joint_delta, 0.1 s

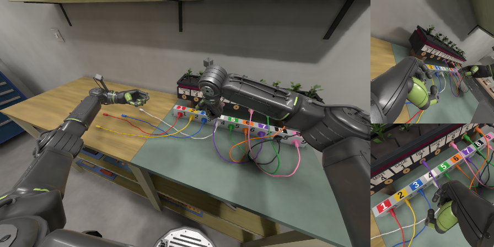R joints 94 12 -81 88 64 -95 151, 556 31 169, 29 53 -80, 42 -82 -40, 9, tips 17 30 106, 18 64 108, 6 43 74, -10 40 66, -22 39 60. L joints 63 46 -40 41 136 -88 -4, 563 306 175, -35 -91 -21, -93 36 -1, 9, tips 18 -30 106, 18 -64 108, 6 -43 74, -10 -40 66, -21 -39 59. Torso joints 389. Base. Camera 105 19 504, 72 14 -68, 20 -98 0

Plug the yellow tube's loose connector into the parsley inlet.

R507493487529495526455501t500500500i500500500m500500500r500500500l501500500 L500499500498500498499501i500500500m500500500r500500500l500500500 T501 B500500500
